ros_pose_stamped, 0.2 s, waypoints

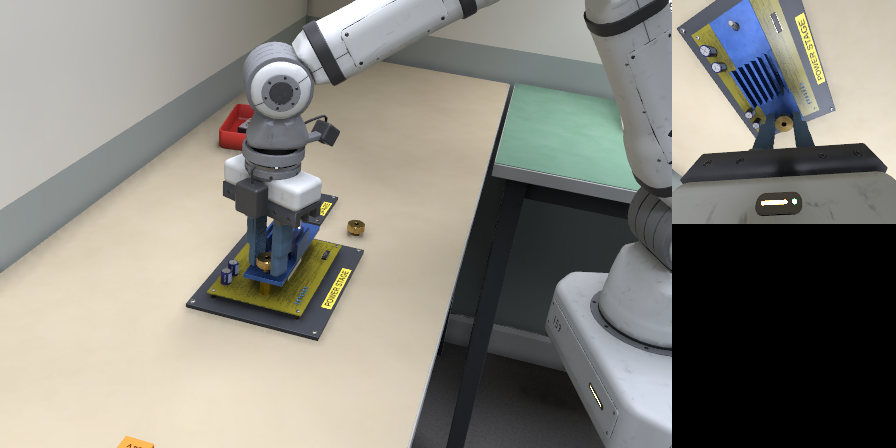R 607 60 64, -1 0 -100, -76 65 0, 24. Base. Camera 620 831 540, -10 -87 -48, -99 6 9
pose: {position: {x: 0.6075, y: 0.0599, z: 0.0642}, orientation: {x: 0.420, y: -0.908, z: -0.001, w: 0.002}}
gripper: {position: 0.0243}
base: {forward: 0.0000, left: 0.0000, turn_left: 0.000}

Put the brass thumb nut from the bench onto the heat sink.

pose: {position: {x: 0.6080, y: 0.0607, z: 0.0630}, orientation: {x: 0.188, y: -0.982, z: -0.004, w: 0.006}}
gripper: {position: 0.0000}
base: {forward: 0.0001, left: 0.0000, turn_left: 0.000}
